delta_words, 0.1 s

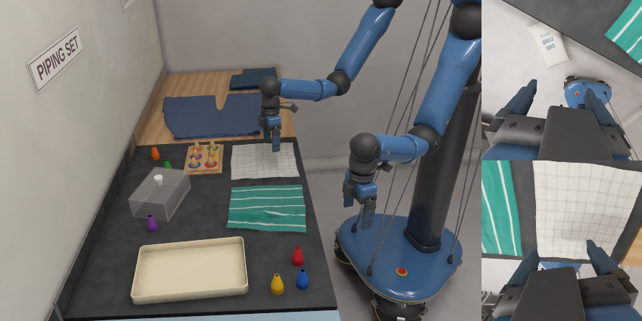R 68 776 1359, 0 100 0, -26 0 96, 94. L 287 776 917, 0 100 0, -26 0 96, 94. Base. Camera 1692, -3 53 85, 100 6 0

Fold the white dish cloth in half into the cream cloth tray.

R right 0 L right 0 B526468519
